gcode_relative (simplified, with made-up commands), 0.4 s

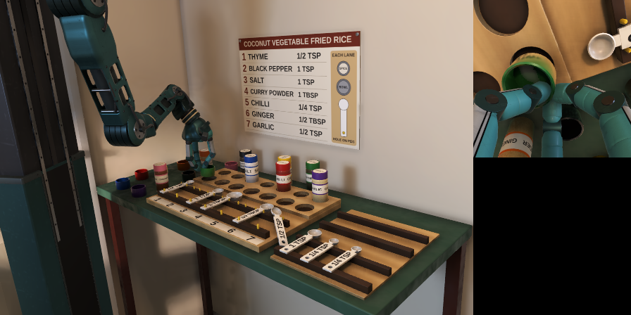R 169 372 68, -1 0 -100, -99 -14 1, 0, tips 0 -10 152, 6 4 151, -7 4 152. Base. Camera 703 -850 479, -30 91 -28, 95 29 -7

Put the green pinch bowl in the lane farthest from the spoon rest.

G91 G1 X2.6 Y-0.5 Z-6.0 A-0.1 B0.0 C-0.3 S0.0
M100 (middle) 0.0 -1.0 -0.1
